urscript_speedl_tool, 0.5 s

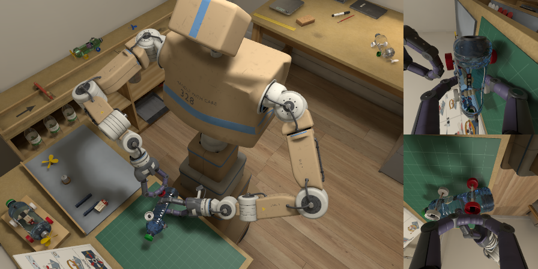R -146 987 494, 37 87 -34, 67 0 75, 0, tips 0 -7 128, 0 3 129. L -137 1031 460, -95 28 14, 27 96 -7, 45, tips 0 33 146, 0 -28 146. Base. Camera 1087, 0 79 61, 100 0 0

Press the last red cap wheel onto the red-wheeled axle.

speedl(in_tool([0.023, 0.008, 0.026, 0.00, 0.00, 0.00]), a=5) # right
rq_move(255) # right
set_thumb([0.000, -0.017, 0.012]) # right
set_index([0.000, 0.024, 0.021]) # right
speedl(in_tool([0.000, 0.000, 0.000, 0.00, 0.00, 0.00]), a=5) # left
rq_move(194) # left
set_thumb([0.000, 0.000, 0.000]) # left
set_index([0.000, 0.000, 0.000]) # left
set_base([0.000, 0.000, 0.000])
